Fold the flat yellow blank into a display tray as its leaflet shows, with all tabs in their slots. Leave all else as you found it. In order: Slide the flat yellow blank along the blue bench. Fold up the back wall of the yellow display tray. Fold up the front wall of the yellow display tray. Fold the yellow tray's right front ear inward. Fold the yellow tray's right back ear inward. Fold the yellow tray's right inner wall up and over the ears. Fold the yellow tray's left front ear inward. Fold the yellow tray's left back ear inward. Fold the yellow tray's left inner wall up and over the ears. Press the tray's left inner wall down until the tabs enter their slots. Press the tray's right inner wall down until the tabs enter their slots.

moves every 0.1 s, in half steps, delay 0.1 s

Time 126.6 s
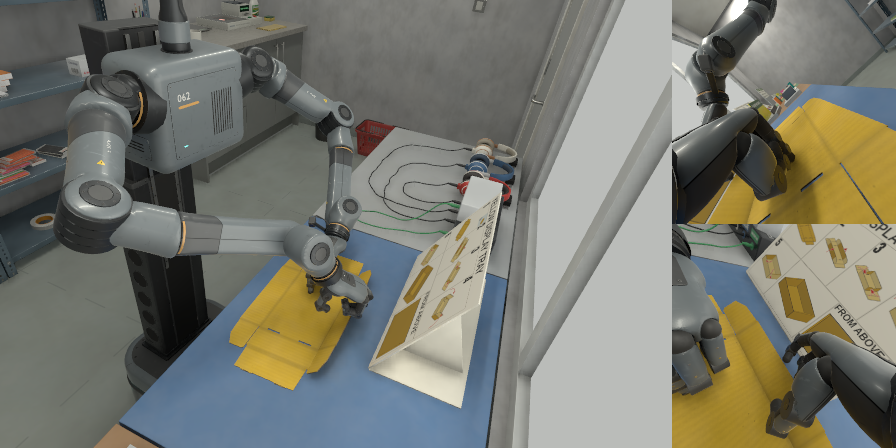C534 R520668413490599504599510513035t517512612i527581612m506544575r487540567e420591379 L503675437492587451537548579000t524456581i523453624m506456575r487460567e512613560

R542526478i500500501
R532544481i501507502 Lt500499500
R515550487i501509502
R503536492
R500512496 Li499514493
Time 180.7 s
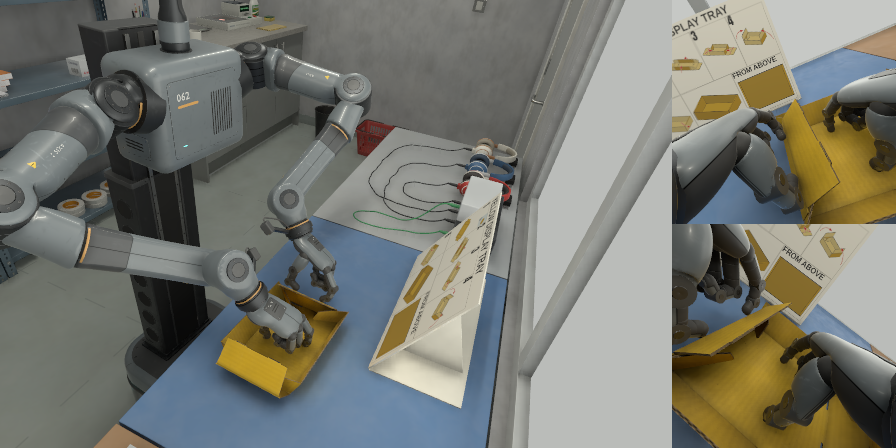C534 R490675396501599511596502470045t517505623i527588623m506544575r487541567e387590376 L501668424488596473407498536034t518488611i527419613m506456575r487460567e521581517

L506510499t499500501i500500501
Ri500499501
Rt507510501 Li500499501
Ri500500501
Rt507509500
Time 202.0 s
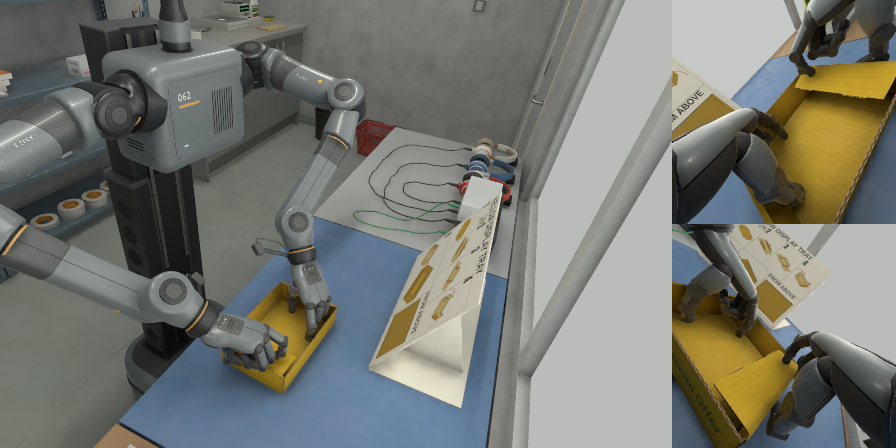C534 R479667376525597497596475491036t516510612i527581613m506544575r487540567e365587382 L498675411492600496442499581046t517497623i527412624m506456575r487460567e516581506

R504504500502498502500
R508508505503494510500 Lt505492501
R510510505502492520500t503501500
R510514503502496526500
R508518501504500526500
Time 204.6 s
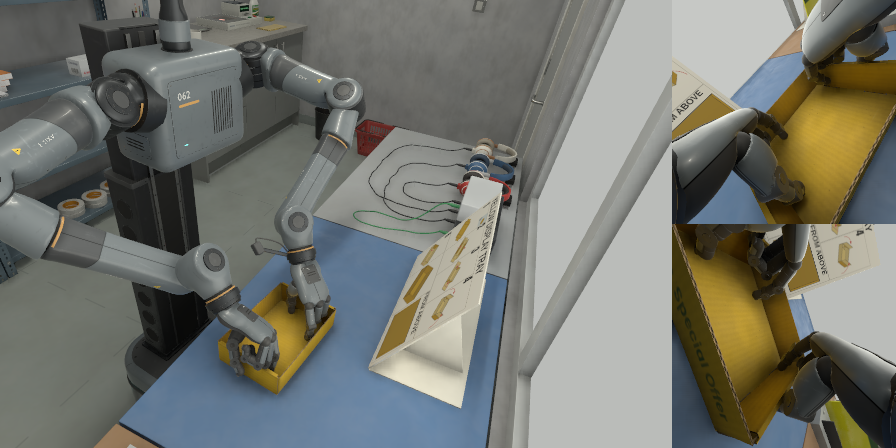C534 R476671373496589454599498487018t513525621i526574625m506544568r487540560e379584376 L498675411492600497442498582044t518494623i527411623m506456575r487459567e516581505

R491550487499506506500t505495501i501505500m500500497
Rt505497501m500500497 Lr500502499
Rr500501499
Rm500500498r500501499
R485548489i500501500r500501499
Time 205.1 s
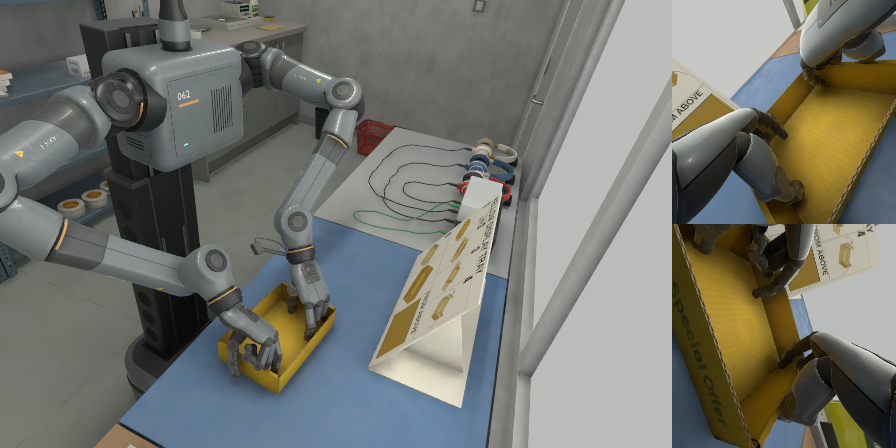C534 R477671373496587452599497487030t511516622i526579625m506545565r487541557e380586376 L497675411492600496442498582043t518493623i527411623m506456575r487460567e515581505

Rt507486500i501510498m500499512r500498510 L505506492502500500500t502494500
Rt508484500m500499514 Lt502495500
Rt509484499m500500515 Lt499502500
Rt509490499m500502513 Lt498507499
Rt509495499i500501500m500504512 Li500501500
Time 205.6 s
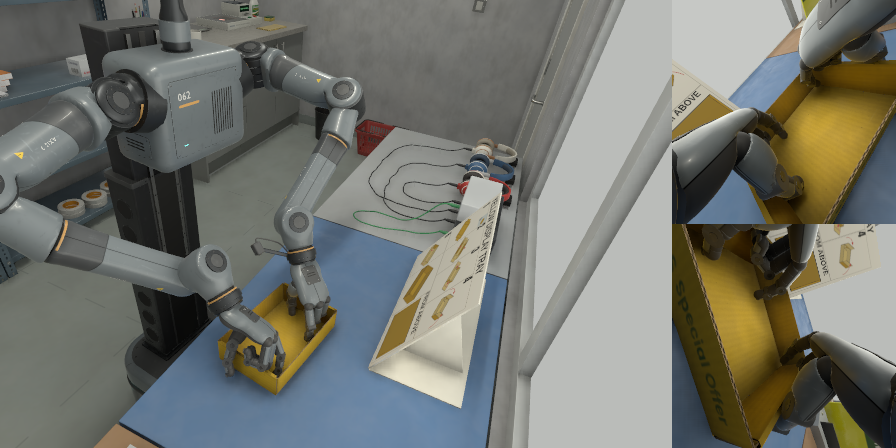C534 R477672373496587452599497487047t513502622i527588623m506542569r487540566e379586376 L497675411492600498443497582039t519489623i528410623m506456575r487461566e515581505

Rt509498500m500504512 Lt498506499
Rt509500501m500504513 Lt499503500
Rt508501501m500505513 L505506492502500500500r500499500
Rt508502501m500505514
Rt508502501m500505514
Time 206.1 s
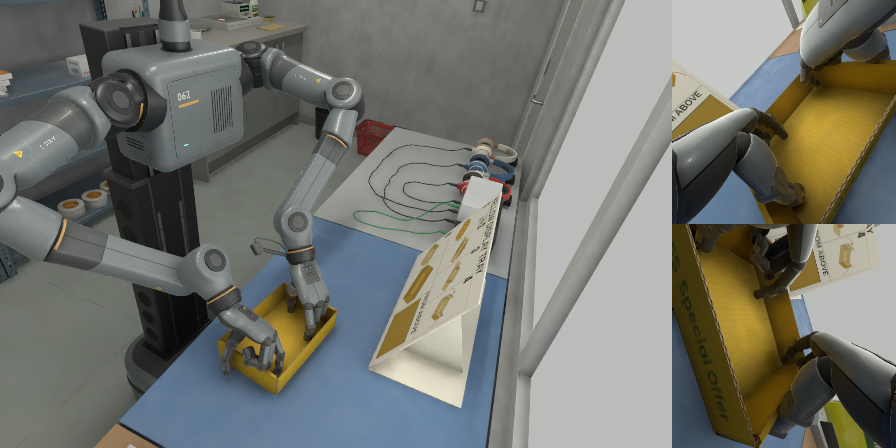C534 R477672373496587452599497488050t516499622i527589623m506542571r487540567e379585376 L497675411493600498443498582046t517497622i527411623m506456575r487460566e515581505

Rt508502501
Rt508501501i500501501 Li500499502r500500501
R493532487510506505500t508495502i500506502m500505514 Lt500507501i501493502
R495512490518504506500t507488500i501511501m500506514 L505506492t500512501i501486501
R499488492526506502500t505483497i501514499 L502498496496496500500t500515499i502481497
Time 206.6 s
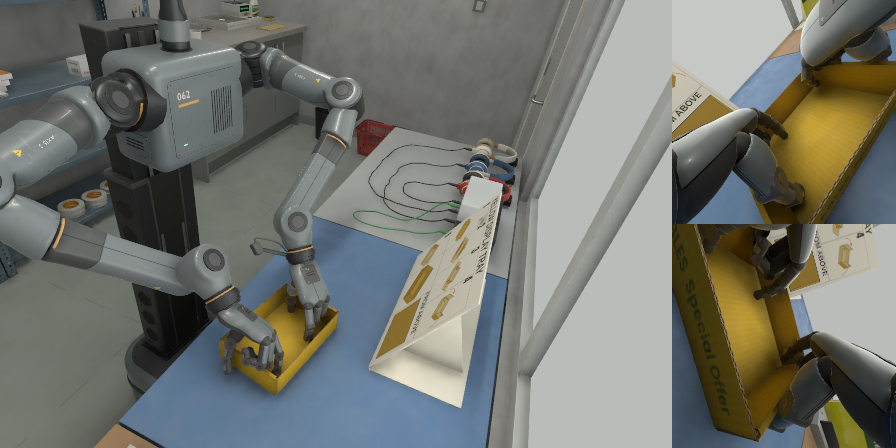C534 R476671373497588453599497487050t519501623i528591624m506543574r487540567e379585376 L497675411493600498443498582049t517498623i528409625m506456575r487459567e515581505

R503464494528508499500t503485496 L498484502494496499500i501486496
R504448502529510495500t496493498m500504507 L493454505i500496498
R499442508527512490500t493500501m500499495 L491426509i500501500
R490438499525512486500t493504501m500497492 L491414515498498498500e511436517
R477438484522508484500m500496491 L494418522496496496500e510436523
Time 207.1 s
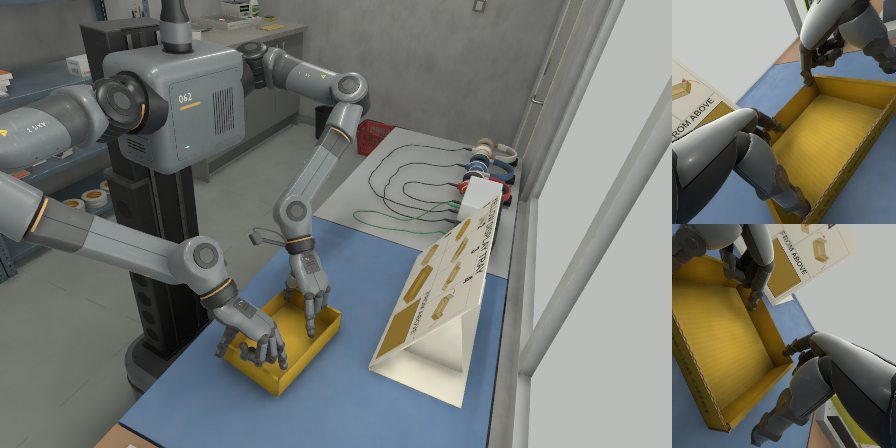C534 R476662373497597476598498480077t521484621i529605623m506548586r487540567e374573377 L497666411493600495441500581070t517512622i529396624m506456575r487460567e518576508

R468438473516502481500m500498494 L501436534493494489500
R463440469510498479500m500498496 L505462553489492483500
R464446471506496480500 L507476559485490483500
R474462480503496486500 L506488545489492487500
R481480486503498492500 L504496526495496491500
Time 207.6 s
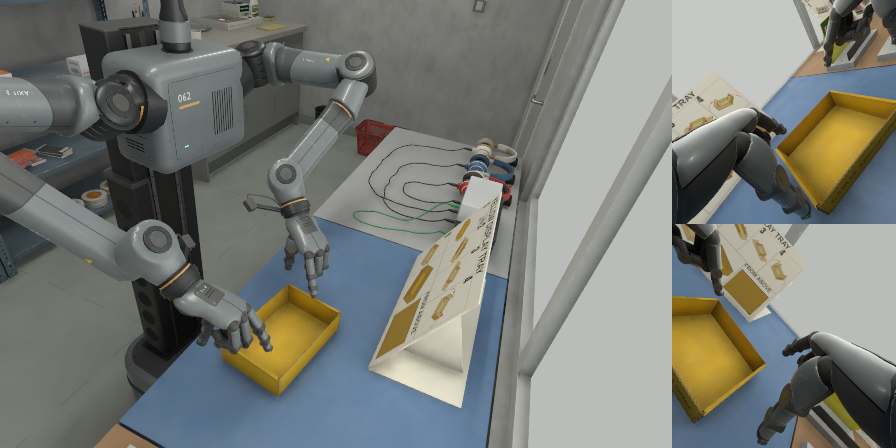C534 R469645367514598488596484476071t517487621i529605623m506544576r487540567e363554386 L497651422504599486437514577069t517513622i529399625m506456575r487460567e521567518

R487486485503498494500 L503500516497498494500
R489486487503498494500 L503498516497496494500e505498510
R487486489 L502496518497496494500e501496506
R485484491501500494500 L502494520494498495500
R487486493501500494500 L502496520494498495500
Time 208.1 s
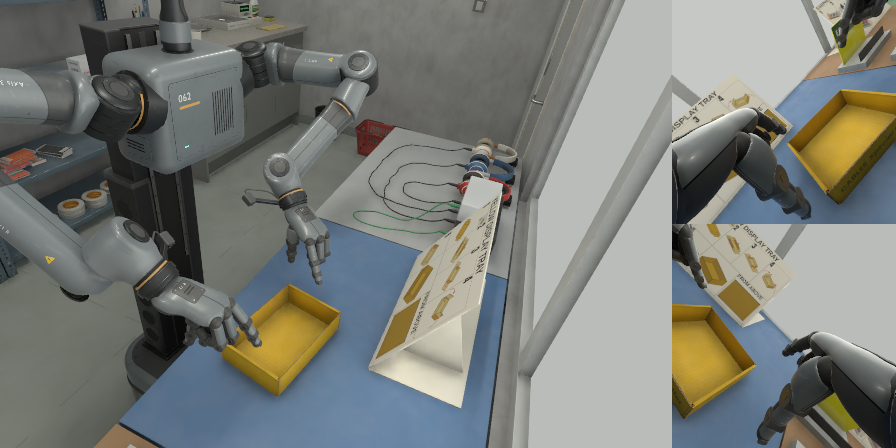C534 R465640364520598490595479478071t517487621i529605623m506544575r487540567e359552389 L498649427512598482436522573069t517513622i529399625m506456575r487460567e523567522

R491486493501498494500 L504498518497496494500
R489486491503498494500 L503496516497496494500
R483478484503498492500 L505490537491494489500
R474466478503498488500 L508484565484488480500e507506535
R477470486501498490500 L509482575482486476500e509506537
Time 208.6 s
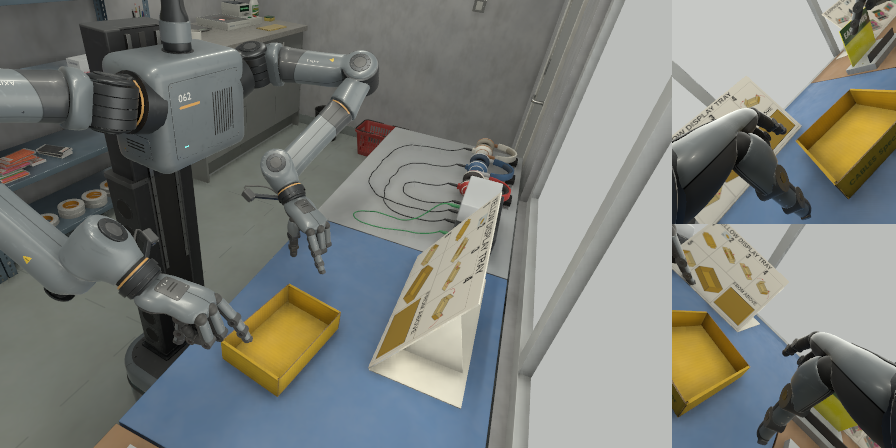C534 R461636361525596492594473479071t517487621i529605623m506544575r487540567e351557394 L500647433519595476435530570069t517513622i529399625m506456575r487460567e524568527

R490486497 L508482567484488478500e505510531
L508490541489492487500e502510520
L505498514e499504506
hold
hold
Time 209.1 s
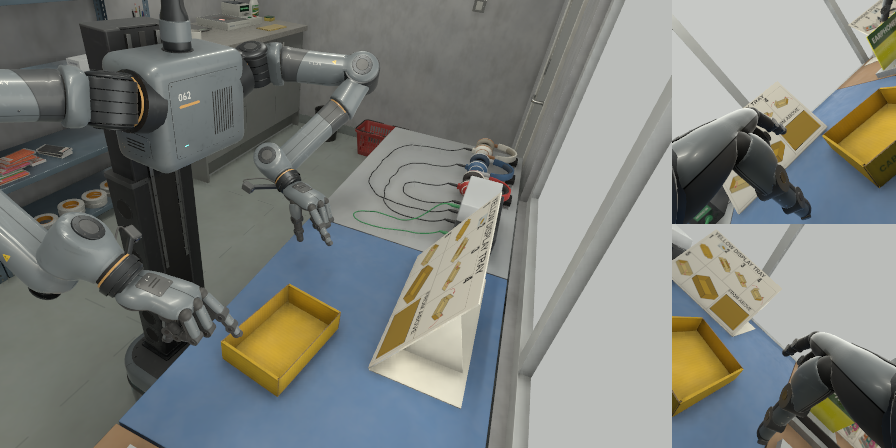C534 R459632359530595493593469480071t517487621i529605623m506544575r487540567e347560397 L502643446534588468435547559069t517513622i529399625m506456575r487460567e525570534

hold
hold
hold
R498498502 L500500502
R496496504 L498498504
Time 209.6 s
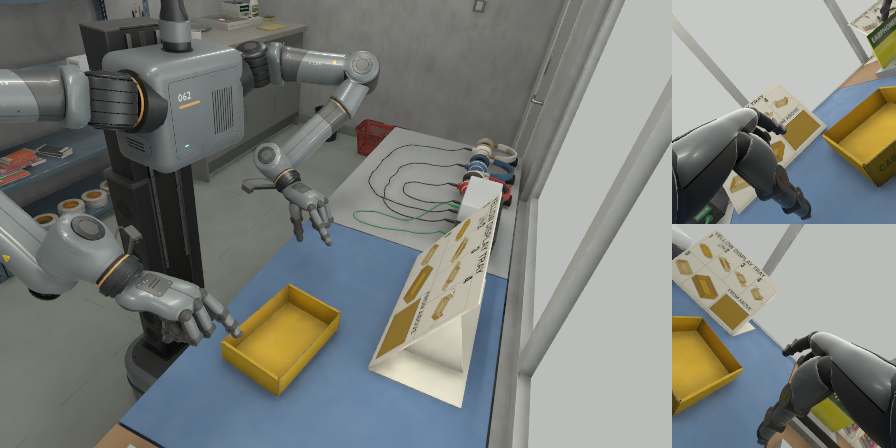C534 R459632359530595493593469479071t517487621i529605623m506544575r487540567e347559397 L502643446534588468435547560069t517513622i529399625m506456575r487460567e525570534

hold
hold
hold
hold
hold
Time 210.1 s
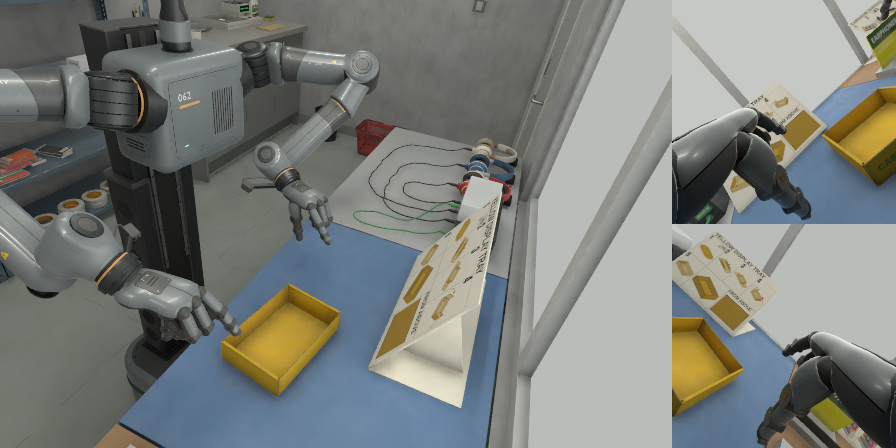C534 R458631360530595493593469479071t517487621i529605623m506544575r487540567e346559398 L502643447534588468435547560069t517513622i529399625m506456575r487460567e525570534

R500500500
hold
hold
hold
hold
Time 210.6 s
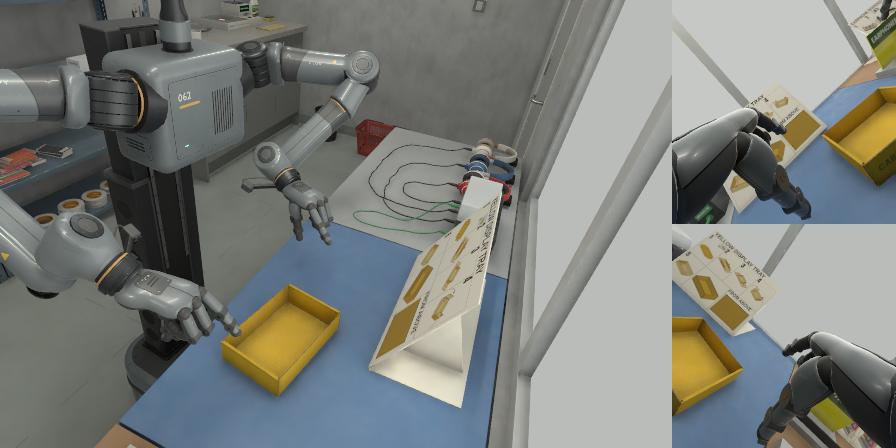C534 R458631360530595493593469479071t517487621i529605623m506544575r487540567e346559398 L502643447534588468435547560069t517513622i529399625m506456575r487460567e525570534

hold
hold
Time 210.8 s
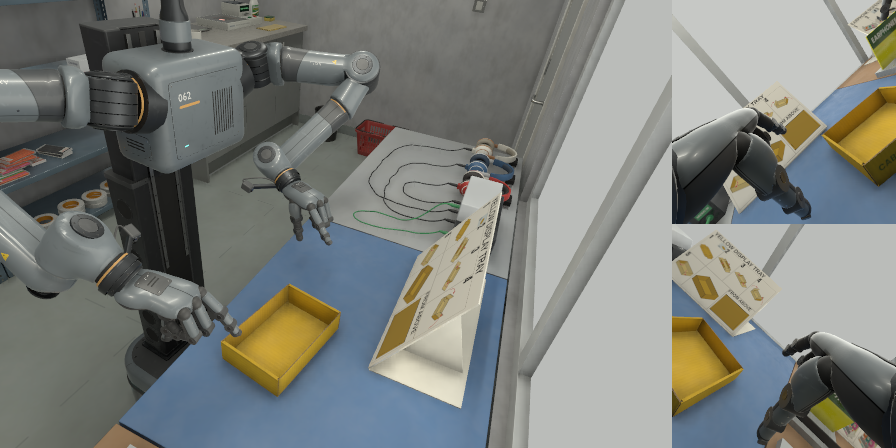C534 R458631360530595493593469479071t517487621i529605623m506544575r487540567e346559398 L502643447534588468435547560069t517513622i529399625m506456575r487460567e525570534

hold
hold
hold
hold
hold
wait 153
done
